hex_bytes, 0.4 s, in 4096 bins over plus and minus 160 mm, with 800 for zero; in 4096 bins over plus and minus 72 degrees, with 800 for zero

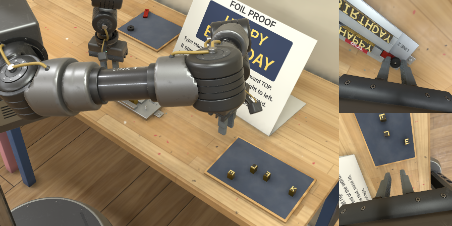R 153 931 877, 1 100 0, -63 0 -78, 23. L -181 1019 1190, 0 100 0, -96 0 29, 25. Base. Camera 1055, 0 71 70, 100 -1 0

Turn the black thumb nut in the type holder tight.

800800800800800800CAA7FD8098048027FFAEEFFF800800800
